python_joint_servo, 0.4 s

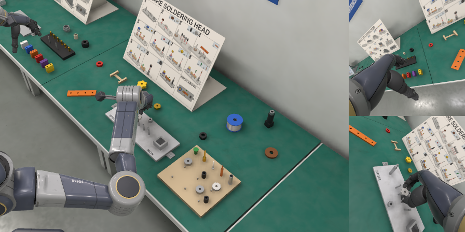R joints 31 73 -79 77 67 -60 6, 600 -73 66, 0 0 -100, 78 62 0, 20, tips 15 29 124, 23 63 125, 7 64 125, -10 42 56, -22 41 51. L joints 76 76 -60 104 61 -90 31, 477 397 193, 0 0 -100, -97 -26 0, 96, tips 15 12 123, 21 -106 124, 4 -106 125, -13 -107 122, -28 -104 102. Torso joints 505. Base. Camera 52 -835 1097, 46 48 -74, 72 -69 0
right.servo_j([0.541, 1.268, -1.374, 1.349, 1.168, -1.041, 0.097])
right.gripper.move(0.020)
right.move_thumb(0.015, 0.029, 0.124)
right.move_index(0.023, 0.063, 0.125)
right.move_middle(0.007, 0.064, 0.125)
right.move_ring(-0.010, 0.042, 0.056)
right.move_little(-0.022, 0.041, 0.051)
left.servo_j([1.333, 1.321, -1.055, 1.819, 1.059, -1.573, 0.537])
left.gripper.move(0.096)
left.move_thumb(0.015, 0.012, 0.123)
left.move_index(0.021, -0.106, 0.124)
left.move_middle(0.004, -0.106, 0.125)
left.move_ring(-0.013, -0.107, 0.122)
left.move_little(-0.028, -0.104, 0.102)
torso.move(0.505)
base.move(0.000, 0.000, 0.000)

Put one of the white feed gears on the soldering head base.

right.servo_j([0.547, 1.255, -1.380, 1.350, 1.160, -1.032, 0.092])
right.gripper.move(0.005)
right.move_thumb(0.016, 0.039, 0.121)
right.move_index(0.023, 0.059, 0.124)
right.move_middle(0.006, 0.059, 0.123)
right.move_little(-0.021, 0.040, 0.052)
